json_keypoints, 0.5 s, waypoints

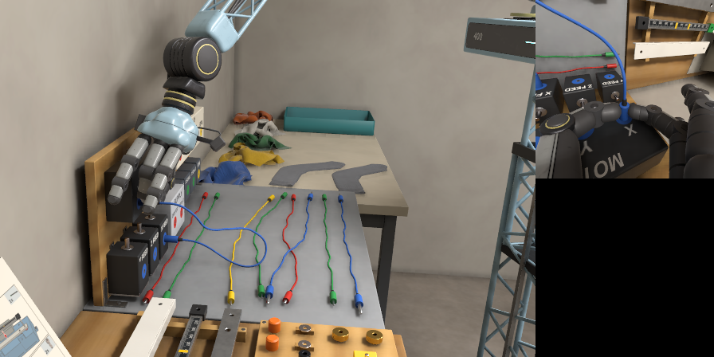R 910 178 178, 30 34 -89, 23 88 42, 8, tips 0 -17 158, 30 95 177, 0 14 161, -30 94 176. Base. Camera 879 1144 529, -18 -94 -30, -98 18 4
{"arm": {"points": [874.3, 137.5, 284.6, 907.2, 166.2, 172.0, 913.7, 190.8, 183.6], "thumb": [0.0, -17.3, 157.9], "index": [30.3, 95.1, 176.6], "middle": [0.0, 14.0, 161.2], "ring": [-30.3, 94.1, 175.9]}, "base": [0.0, 0.0, 0.000]}

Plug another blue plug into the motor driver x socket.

{"arm": {"points": [863.9, 137.4, 291.8, 894.9, 160.5, 176.4, 904.5, 196.4, 193.3], "thumb": [0.0, -25.3, 157.9], "index": [30.3, 105.7, 170.6], "middle": [0.0, 22.2, 160.0], "ring": [-30.3, 105.8, 170.4]}}
